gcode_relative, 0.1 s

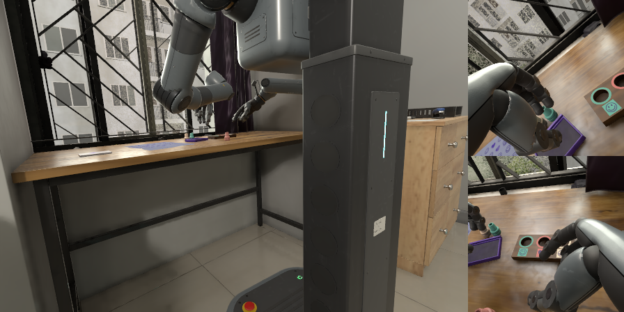R 592 -170 854, -12 70 -70, 98 -2 -18, 28, tips 17 16 124, 26 77 125, 6 44 75, -13 40 66. L 643 -1 855, 22 2 -98, -97 -7 -22, 32, tips 17 -23 123, 26 -71 124, 6 -71 125, -13 -40 66. Base. Camera -379 471 854, 84 -52 -16, -53 -84 -5

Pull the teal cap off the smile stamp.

T1 G91 G1 X0.0 Y0.0 Z0.0 A0.0 B0.0 C0.0 S28.5
T2 G91 G1 X19.6 Y11.0 Z-0.2 A0.0 B-1.5 C-1.8 S31.6
